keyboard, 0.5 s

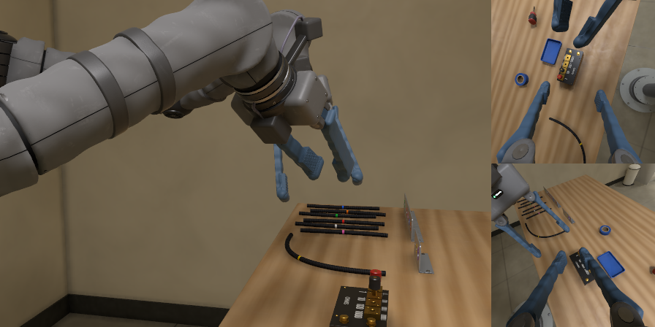R 107 103 691, 50 63 59, 79 -5 -61, 28. L 110 146 797, 19 90 -39, -96 25 11, 97. Camera 342, 0 14 99, 100 0 0

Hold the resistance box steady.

R> d47 f78 w20 q2 j3 L> d39 f81 s20 i5 e5 j2
